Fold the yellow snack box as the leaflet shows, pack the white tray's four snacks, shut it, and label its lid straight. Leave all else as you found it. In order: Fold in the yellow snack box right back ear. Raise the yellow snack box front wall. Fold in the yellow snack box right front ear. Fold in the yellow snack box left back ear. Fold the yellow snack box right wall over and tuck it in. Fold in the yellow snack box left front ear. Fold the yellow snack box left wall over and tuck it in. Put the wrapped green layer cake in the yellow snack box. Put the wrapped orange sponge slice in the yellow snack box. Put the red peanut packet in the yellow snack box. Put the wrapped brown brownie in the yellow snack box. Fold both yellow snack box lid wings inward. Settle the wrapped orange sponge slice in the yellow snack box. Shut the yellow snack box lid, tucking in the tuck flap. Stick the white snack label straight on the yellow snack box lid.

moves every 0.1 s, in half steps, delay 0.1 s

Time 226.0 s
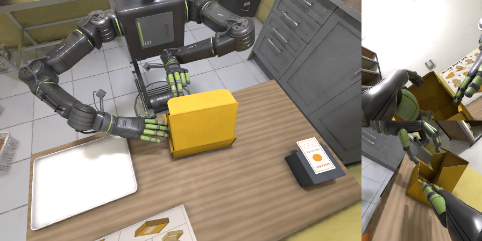C563 R466647312523597501597476504030t556604575i527644596m504655600r482644597l460624585e373614353 L497620336520537409492593537065t515493624i524413625m506413625r490460566l479461560e556596389

Rm500495505
Rm500496504
Ri500498502m500496504 L502498499
Rm500496505 L505504483e506516502
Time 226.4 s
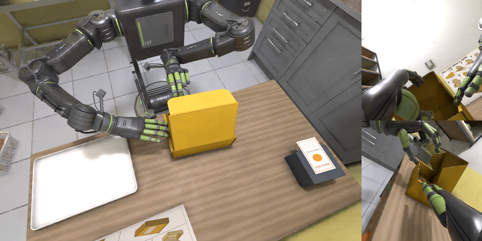C563 R467647312524597501597476504030t556604575i527643597m504654601r482644597l460624585e373614353 L497620336520537409492593537065t515493624i524413625m506413625r490460566l479461560e556596389

L510514463e518534503
R499504502m500495505 L513518454
L514514452502502501500
Rm500495505 L513514456513502504500
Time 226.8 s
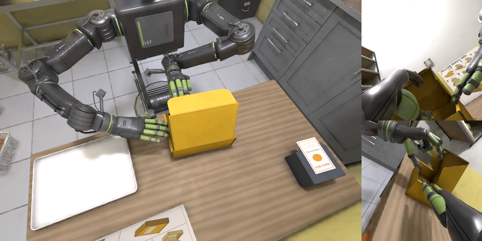C563 R467647312524597501597476504030t556604575i527643597m504654601r482644597l460624585e373614353 L498622328520538409492593537065t515493624i524413625m506413625r490460566l479461560e558601389

L512514458525500507500e509494507
Rm500495506 L510514463533500507500e510484509
L508512471537500508500e510484509
L506512479541500510500e510484509
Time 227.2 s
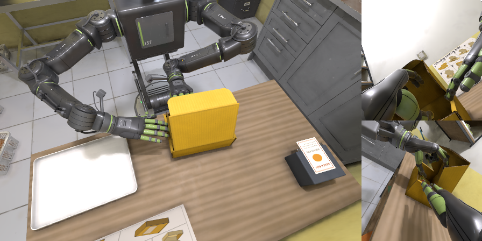C563 R467647312524597501597476504030t556604575i527644596m504654601r482644597l460624585e373614354 L500626319518553417489585552065t515493624i524413625m506413625r490460566l479461560e560600391

L505512483541500510500e507486506
Rm499494506 L506518487541500510500e505486505
L505520491540500511500
L504522493540500511500
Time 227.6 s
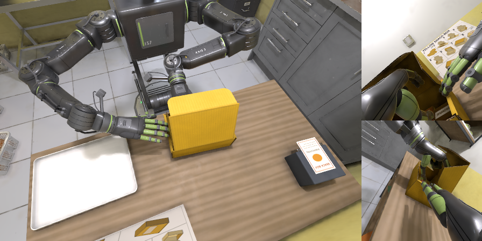C563 R467647312524597501597476504030t556604575i527643597m504654601r482644597l460624585e373614354 L501631315514577437484564575065t515493624i524413625m506413625r490460566l479461560e562597392

Rm500494507 L504524493541500510500
Ri501498503 L503532490541500510500
L503538490539500509500e484502489
L502524494525500507500
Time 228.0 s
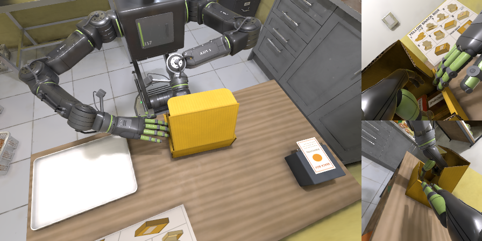C563 R467647312524597501597476504030t556604575i527643597m504654602r482644597l460624585e373614354 L501638314508593464481537591065t515493624i524413625m506413625r490460566l479461560e561597391

L502506499508500502500
Ri500497503
hold
Ri500498502 L501500502500500500500
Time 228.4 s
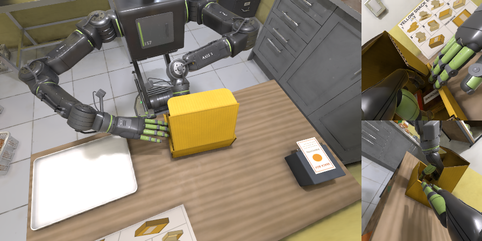C563 R467647312524597501597476504029t556604575i527643598m504653602r482644597l460624585e373614354 L501641313505597475480526594065t515493624i524413625m506413625r490460566l479461560e559597391

Ri500499501 L500510500508500502500
Rm499494506 L497522495515500504500
L497526495517500505500
L499526498516500502500
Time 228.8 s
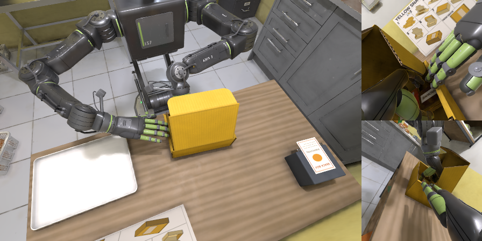C563 R467647312524597501597476504030t556604575i527643597m504654602r482644597l460624585e373614354 L501645312503598482479518596065t515493624i524413625m506413625r490460566l479461560e558598390

L500524500512500503500
L500524500510500503500
L502514501
hold
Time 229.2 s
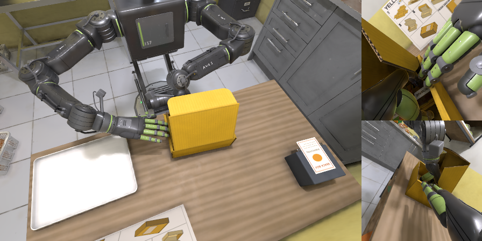C563 R467647312524597501597476504030t556604575i527643597m504654602r482644597l460624585e373614354 L501651312502600491479509597065t515493624i524413625m506413625r490460566l479461560e556601388

L501500502500500500500
hold
Lt500496500i500505500m500505500
Lt500488500i500512500m500512500
Li500512500m500512500
Lt500489500i500506500m500506500
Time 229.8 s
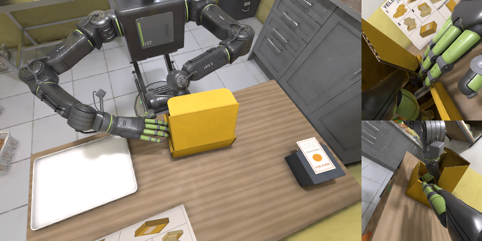C563 R467647312524597501597476504030t556604575i527643597m504653602r482644597l460624585e373614354 L501651312502600492479508597052t515488625i524421626m506421625r490460566l479461560e556601388

Rm500494507 Lt500499500i500501500m500501500
Lt500494499i499503499m500503499r500500498l500500499
Lt501488498i499506499m500506498r500500497l500500497
Ri500498501m500494506 Lt501485498i499507499m500507498
Rm500495505 Lt501484498i500508499m500508498r500500497l501500497
Rm500494505 Lr500500497l501499497
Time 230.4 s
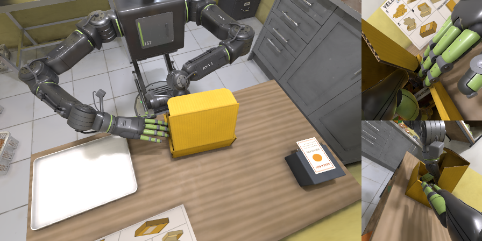C563 R467647312524597501597476504030t556604575i527643597m504654602r482644597l460624585e373614354 L501651312502600492479509597048t515486624i523423625m506423625r490460564l479461557e556601388

Ri500499501m500493506
Ri500500501 Lr500500497l500500498
Rm500494506 Ll500500498
Rm500495506 Lr500499497l500500498
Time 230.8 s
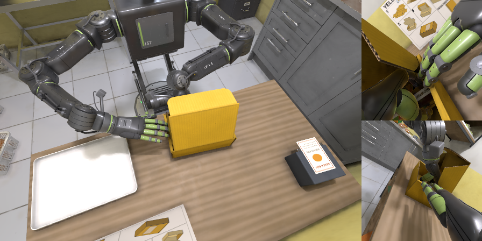C563 R467647312524597501597476504030t556604575i527644596m504653601r482644597l460624585e373614353 L501651312502600492479509597048t515486624i524424625m507424625r490460560l479460554e556601388

Ri500498502
Lr500499498l500499498
Ri500498503m500493508 L508500502
Ri500498503 L515500504
L521498506r499499499l500499499
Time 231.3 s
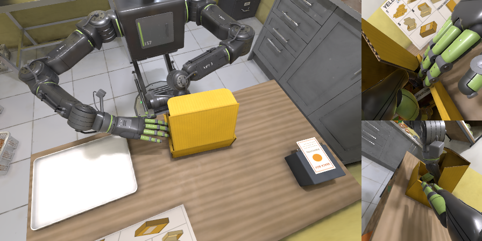C563 R467647312524597501597476504030t556604575i527644596m504654601r482644597l460624585e373614354 L501651312502600492479509597048t516486624i524424625m507424625r490459557l478459552e557601388

Ri500498502 L523498507
L521498506e512494508
L517498507r500498499
L513498506
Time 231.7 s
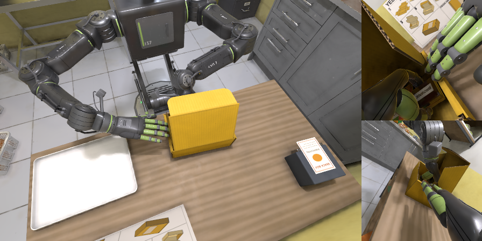C563 R467647312524597501597476504029t556604575i527643597m504653602r482644597l460624585e373614354 L506651313502600492479509597048t516486624i524424625m507424625r490458556l478458551e561601391

Rm500493507
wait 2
Lt500491499i499504499m500504499
Lt500499500i500501500m500501500
Lt500502500i500498500m500498500
Lt500504500i500496500m500496500
Rm500494507 Lt500508500i500490500m500490500r500501502l500501501
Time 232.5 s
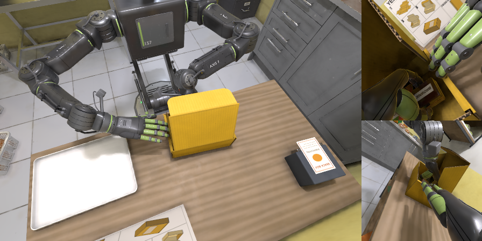C563 R467647312524597501597476504029t556604575i527643597m504653602r482644597l460624585e373614354 L507651313502600491479509597050t516488624i524423625m507423625r490457556l478458551e561601391

Ri501499501 Lt500508500r500502504l500502504
Lt499507500r500503505l501502506
Rm500494506 Li500499500m500499500r500501506l500500504
Ri500499501 Lt499503500l500500502
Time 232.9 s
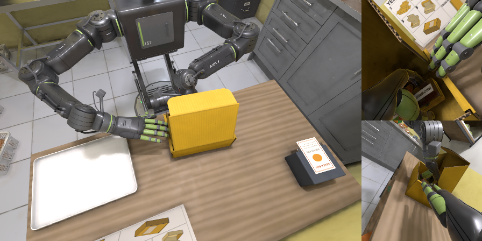C563 R467647312524597501597476504030t556604575i527643597m505654602r482644597l460624585e373614354 L507651313502600491479509597067t515495624i524413625m507413625r490459560l478460555e561601391

Lr500499503l500500502
Lt500501500r500500502
Lt500499500r500500502
L501492502496500499500l501500502
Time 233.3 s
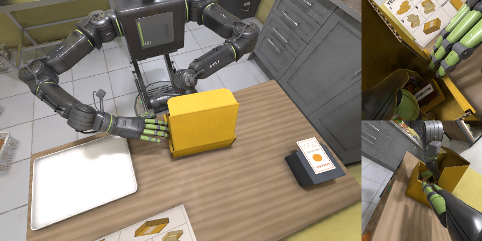C563 R467647312524597501597476504030t556604575i527644596m505654602r482644597l460624585e373614354 L507651313502600491479509597069t515497624i524413625m507414625r490459565l478460558e561601391

L501474504490500497500t500498500r500501501
Rm499493507 L500458506480500496500t500497500r500501501
L499450510473500494500t500497500l500501501
L499450512467500493500
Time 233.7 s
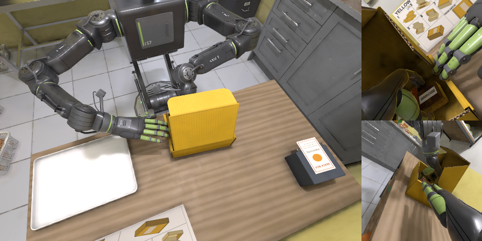C563 R467647312524597501597476504030t556604575i527644597m504653602r482644597l460624585e373614354 L507645314504598481480519596066t515495624i524414625m507414625r490460566l479460559e563599392

L496454513463500492500e511484512
Ri500499502 L498460514461500491500
L499466512461500491500
L499474512463500492500
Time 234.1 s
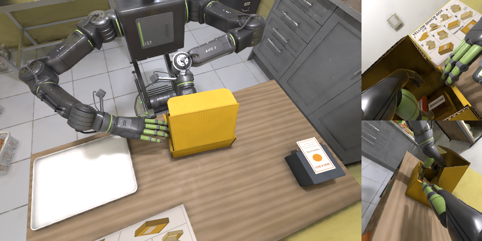C563 R467647312524597501597476504030t556604575i527644597m504653602r482644597l460624585e373614354 L506635316510588454482547587065t515493624i524414625m507414625r490460566l478461560e566596395

Ri500499501 L499478512463500492500
Rm500494507 L499478512463500492500
Ri500499500 L496480515463500492500e495510495
L495484519463500492500e495510495
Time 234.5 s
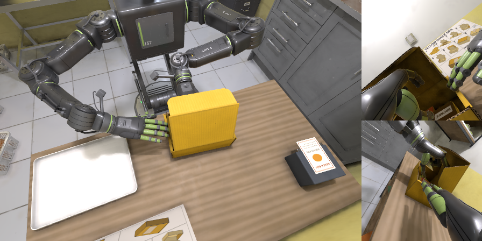C563 R467647312524597501597476504030t556604575i527644597m504654602r482644597l460624585e373614354 L506629318515569429486572567065t515493624i524414625m507414625r490460566l478461560e567599395

Ri500498501 L495484524461500491500e495514495
Ri500498502 L496486528463500492500
L493482533465500492500
Ri500497503 L490482541471500492500
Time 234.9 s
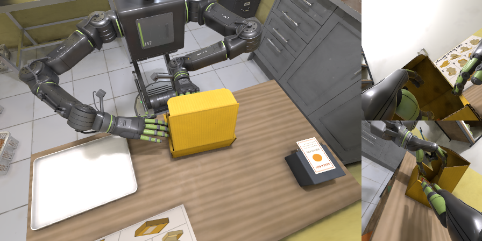C563 R467647312524597501597476504030t556604575i527643596m504654602r482644597l460624585e373614354 L505625322518549414490587548065t515493624i524414625m507414625r490460566l478461560e566601394

L490484549483500495500e493498494
Rm500494506 L491476556492500498500
Ri500498503 L491458562
R497502503 L500438550510498503500e512462516
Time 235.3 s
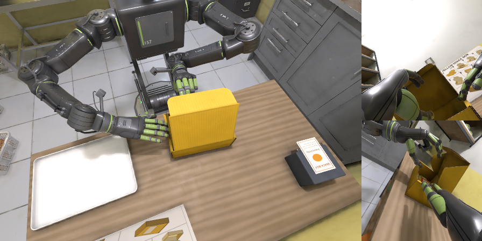C563 R467647312524597501597476504029t556604575i527642597m504653602r482644597l460624585e373613354 L503620333519538409493593537065t515493624i524414625m507414625r490460566l478461560e565602393

R491490502 L517418515527498508500e529442535
R483480501i500499502 L529416487541498510500e538438548
R471472498 L530428473549500512500e533444547
R462468494499504502500i500502498r501499501 L527444470551500512500e521452537
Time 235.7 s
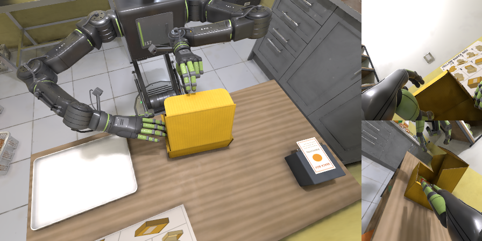C563 R464644312523597501597477504026t556604575i527642599m504649607r482644597l460624585e372613354 L507605335518558420488582556065t515493624i524414625m507414625r490460566l478461560e570591399

R455466491499508504500m500503497r500500501 L525454470551500512500e507460525
R460464493500510508500m500505495 L523462469553500513500e496466513
R476460495501514511500m500505495r500501500 L522470467553500513500
R488460499503518513500 L520478466551502512500
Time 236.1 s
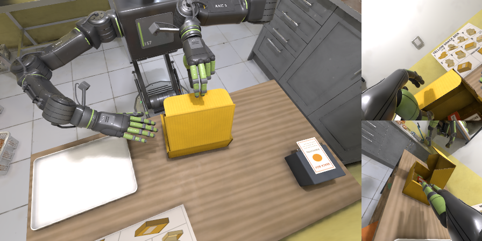C563 R455637310519598500598481498029t556604575i527643597m504652604r482645598l460624585e368610357 L511596328512585449482552583065t515493624i524414625m507414625r490460566l478461560e572582405

R490460499500520515500 L519486464550502514500
R492460500500520515500 L520492460551500512500
R492460500501518513500e504470499 L520502452549500512500
R492466498501516511500 L517506453541500510500
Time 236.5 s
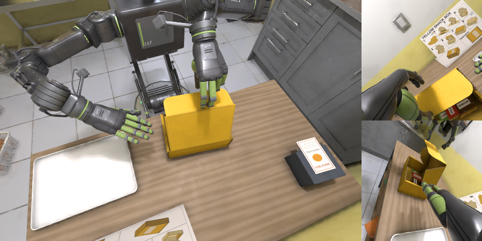C563 R452628309508600499598492481029t556604575i527643597m504653602r482645598l460624585e369603357 L515595319502599490480510597065t515493624i524414625m507414625r490460566l478461560e561578398

R496480499 L511504474521500506500
L505500495
L505498504498498499500
hold
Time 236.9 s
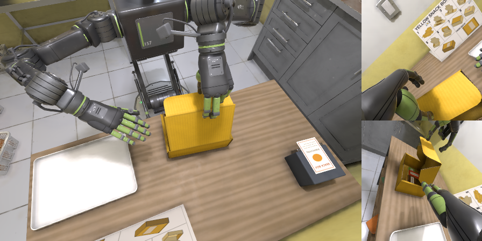C563 R451626309505600499597495477029t556604575i527643597m504653602r482645598l460624585e369602357 L516596315500600500480500598065t515493624i524414625m507414625r490460566l478461560e556578395

L501498502
L499498502500500500500
Lt500503500i499496500m499498500r500500502
Lt500509501i498489501m499492501r500502516l501503507
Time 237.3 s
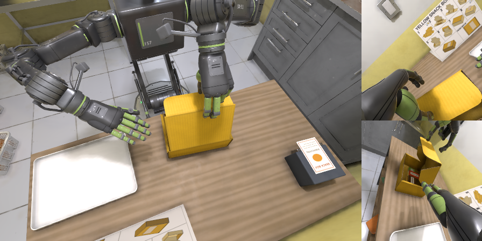C563 R451626309505600499597495478029t556604575i527643597m504653602r482645598l460624585e369602357 L516596315500600500479500598065t515493624i524413625m507414625r490460566l478461560e556578395

Lt500515500i497487501m498485501r498483545l500497530
Lt500515498i498489499m498483500r496449553l496469547
Lt500510498i499491498r497435536l493435534
Lm499494499r500456512l494443514
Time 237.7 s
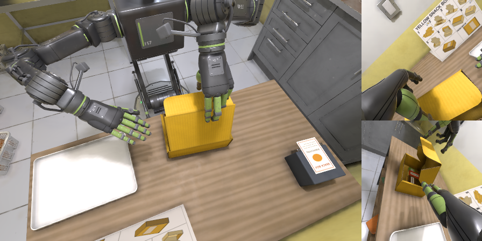C563 R451626309505600499597495478029t556604575i527643597m504653602r482645598l460624585e369602357 L517596315500600500479500598096t515509624i521399626m505397626r487431620l479447602e556578395

Lr501481499
Lr501491498l499489495
Ll499493496
Lr500495499
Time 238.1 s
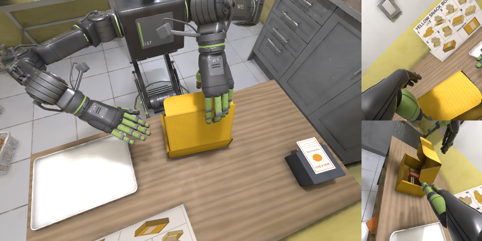C563 R451626309505600499597495478029t556604575i527643597m504653602r482645598l460624585e369602357 L517596315500600500479500598096t515512623i521394624m504394625r488396622l473400605e556578395

hold
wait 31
L499500504t500487501i500512501m500508500r500509500l500505503
L497500503t500485501i500515501m500512500r500512500
L497500503t500492501m500512500r500512500l500505502
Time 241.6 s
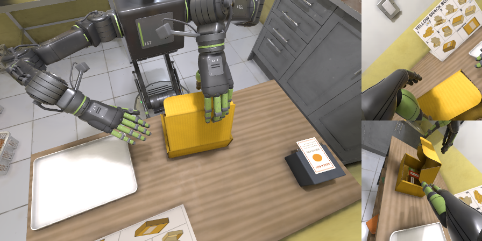C563 R451626309505600499597495478029t556604575i527643597m504653602r482645598l460624585e369602357 L516596315500600500479500598084t515502624i521405625m504401625r488401622l473403606e556578395

L497500503t500495500i500505500m500505500r500505500l500504502
L497500503m500505500r500504500
L495500503500502500500t500493500i500503500m500499500
L495500503t500499500i499500500m500503500
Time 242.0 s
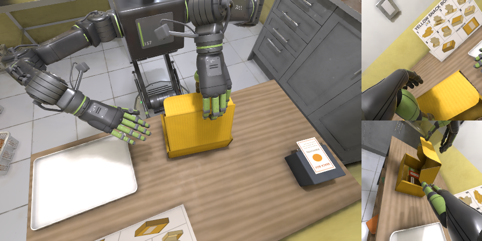C563 R451626309505600499597495478029t556604575i527643597m504653602r482645598l460624585e369602357 L515597315500600500480500598073t515497624i521410625m504408625r488408621l473407608e555578395

L497500503i500499500
L497500503m500502500
L497504503
L498516501
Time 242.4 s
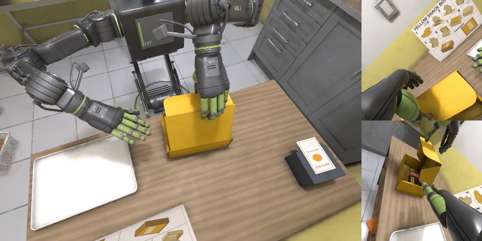C563 R451626309505600499597495478029t556604575i527643597m504653602r482645598l460624585e369602357 L514597315500600500480500598073t515497624i521409625m504409625r488408621l473407608e555578394

L501526502
L502532507
L500536515e519512505
L496538520
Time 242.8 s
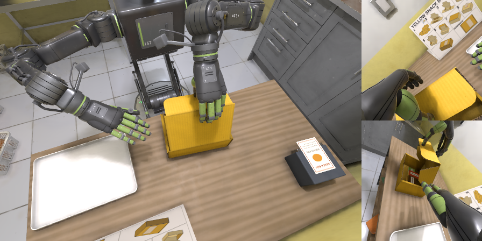C563 R451626309505600499597495478029t556604575i527643597m504653602r482645598l460624585e369602357 L514603316500600500480500598074t515498624i521409625m504409625r488408621l473407608e557581394

L498538520
L497538518
L498536516
L500538508
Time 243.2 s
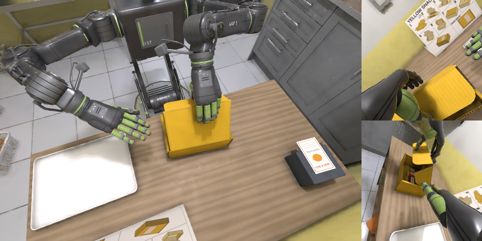C563 R451626309505600499597495478029t556604575i527643597m504653602r482645598l460624585e369601357 L513612320500600500480500598074t515498624i521409625m504409625r488408621l473407608e562584395

L502536501t500499500
L504532493
L505530489
L504530495
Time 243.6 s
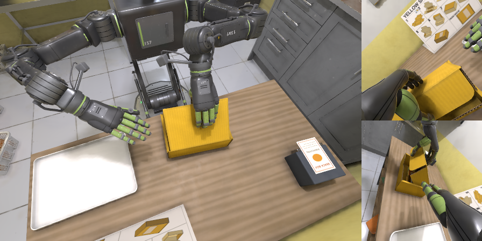C563 R451626309505600499597495478029t556604575i527643597m504653602r482645598l460624585e369601357 L513620319500600500480499598075t515498624i521409625m504409625r488409621l473407608e563589395

L500530506498500499500t500497500
L499528518
L497530524i500501500m500502500
R501498502 L498534522e509510505
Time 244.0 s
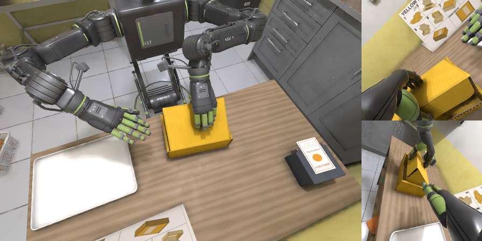C563 R451625309505600499597495478029t556604575i527643597m504653602r482645598l460624585e369601357 L513625320500600498480502598077t515499624i521408625m504406625r488409621l473407608e565592395

L499534518506500502500t500496501m500505501e507508504
L499530512516500502500m500506501
L500526506524500505500t500493501i500503501m500508501
L501520502521500506500t500490501i500505501m500504501r500504500l500503501
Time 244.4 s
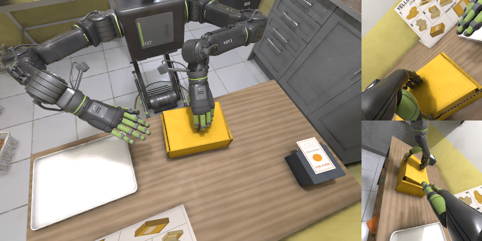C563 R451625309505600499597495478029t556604575i527643597m504653602r482645598l460624585e369602357 L512630323499600503480497598079t515500624i521408625m504405625r488409621l473407608e566593396

Lt500487500i500507500m500503500r499500500l500499500
Lt500503500i500499500l500499500
Lr500498500
hold
